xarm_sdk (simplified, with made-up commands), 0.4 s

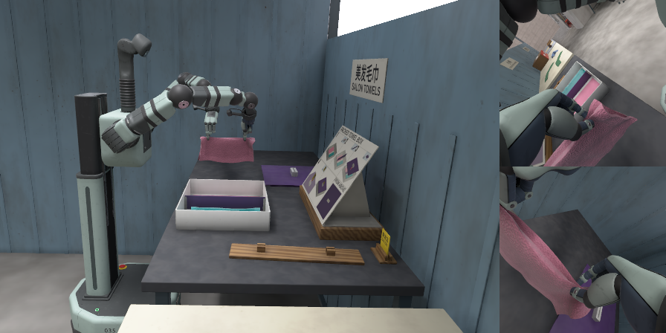R 568 -4 1013, -1 -1 -100, 0 100 -1, 0, tips 14 33 103, 14 49 105, 5 37 53, -9 36 47. L 405 -5 1014, 0 0 -100, -1 100 0, 0, tips 13 -35 103, 14 -51 105, 6 -38 53, -9 -36 47. Base. Camera 546 -1683 1329, 3 97 -26, 100 -2 3
right.set_servo_cartesian([567.9, -3.8, 1012.7, -179.7, -0.3, 179.9])
right.set_gripper_position(0)
right.move_thumb(13.7, 32.6, 103.4)
right.move_index(13.9, 49.1, 104.7)
right.move_middle(5.5, 37.5, 52.9)
right.move_ring(-8.6, 36.0, 47.0)
left.set_servo_cartesian([404.6, -5.4, 1013.9, -179.9, -0.1, -179.5])
left.set_gripper_position(0)
left.move_thumb(13.4, -35.0, 103.0)
left.move_index(13.6, -51.4, 105.1)
left.move_middle(5.5, -37.6, 52.9)
left.move_ring(-8.6, -35.9, 47.0)
base.move(0.0, 0.0, 0.0)

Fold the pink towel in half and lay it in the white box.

right.set_servo_cartesian([567.9, -4.6, 1012.6, -179.7, -0.3, 180.0])
right.move_thumb(14.6, 44.9, 99.0)
right.move_index(15.6, 34.7, 98.5)
right.move_middle(5.4, 37.6, 53.2)
left.set_servo_cartesian([404.6, -6.2, 1013.9, -179.9, -0.1, -179.5])
left.move_thumb(14.1, -46.4, 98.6)
left.move_index(15.4, -36.0, 98.9)
left.move_middle(5.5, -37.7, 52.9)
left.move_ring(-8.5, -35.9, 46.9)
base.move(1.4, -110.8, -0.2)
